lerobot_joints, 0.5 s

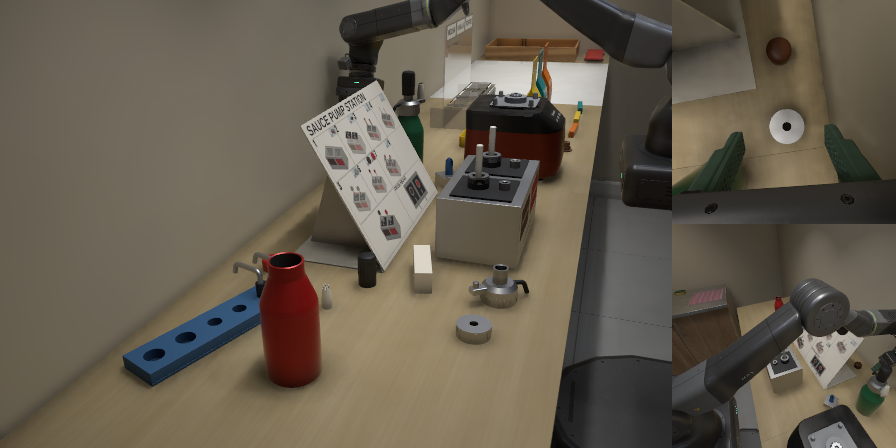R joints 3 72 31 18 77 89, 793 -29 133, 3 31 -95, 99 -10 0, 72. Torso joints 533. Base. Camera 262 1423 540, 35 -85 -40, -93 -36 -4
{"j1.pos": 2.8, "j2.pos": 71.7, "j3.pos": 31.1, "j4.pos": 18.4, "j5.pos": 77.0, "j6.pos": 88.9, "grip.pos": 65, "t1.pos": 533.2, "forward.pos": 0.0, "left.pos": 0.0, "turn_left.pos": 0.0}

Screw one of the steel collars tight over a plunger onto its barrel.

{"j1.pos": 2.8, "j2.pos": 76.6, "j3.pos": 31.2, "j4.pos": 18.8, "j5.pos": 72.2, "j6.pos": 87.2, "grip.pos": 65, "t1.pos": 533.2, "forward.pos": 0.0, "left.pos": 0.0, "turn_left.pos": 0.0}
